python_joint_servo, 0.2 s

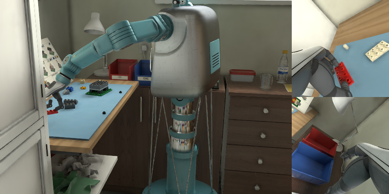R joints -9 59 65 131 82 -109 13, 300 -468 284, 0 0 -100, 100 0 0, 96, tips 15 -12 123, 21 106 124, 4 106 125. L joints 56 95 -79 105 42 -55 93, 375 606 57, 0 0 -100, -53 -85 0, 30, tips 16 -16 108, 16 -78 108, 6 -44 68. Torso joints 333. Base. Camera -590 1696 557, 41 -86 -29, -90 -43 0
right.servo_j([-0.160, 1.034, 1.142, 2.281, 1.423, -1.895, 0.221])
right.gripper.move(0.096)
right.move_thumb(0.015, -0.012, 0.123)
right.move_index(0.021, 0.106, 0.124)
right.move_middle(0.004, 0.106, 0.125)
left.servo_j([0.973, 1.660, -1.371, 1.828, 0.735, -0.963, 1.617])
left.gripper.move(0.030)
left.move_thumb(0.016, -0.016, 0.108)
left.move_index(0.016, -0.078, 0.108)
left.move_middle(0.006, -0.044, 0.068)
torso.move(0.333)
base.move(0.000, 0.000, 0.000)

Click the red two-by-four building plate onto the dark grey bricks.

left.servo_j([0.991, 1.669, -1.315, 2.019, 0.715, -1.071, 1.604])
left.gripper.move(0.015)
left.move_thumb(0.016, -0.021, 0.107)
left.move_index(0.017, -0.072, 0.107)
left.move_middle(0.006, -0.044, 0.065)
